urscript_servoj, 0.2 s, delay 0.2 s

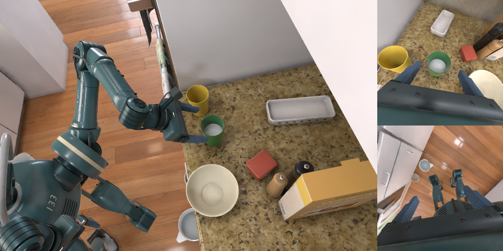R joints 138 9 -88 91 -42 97 -93, 286 38 123, 0 0 -100, 0 -100 0, 110. L joints 26 132 -1 120 -87 79 -108, 357 481 137, 47 55 -69, 75 -66 -1, 93. Torso joints 183. Camera 608 222 797, -36 32 -88, 81 57 -13
servoj([2.4159, 0.1526, -1.5355, 1.5933, -0.7264, 1.6908, -1.6303]) # right
rq_move(0) # right
servoj([0.4579, 2.3009, -0.0204, 2.0895, -1.5173, 1.3813, -1.8769]) # left
rq_move(39) # left
set_torso([0.183])

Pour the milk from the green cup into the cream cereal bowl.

servoj([2.4145, 0.1527, -1.5364, 1.5963, -0.7273, 1.6880, -1.6293]) # right
servoj([0.3910, 2.2862, -0.0157, 2.0908, -1.6293, 1.3887, -1.7361]) # left
set_torso([0.185])
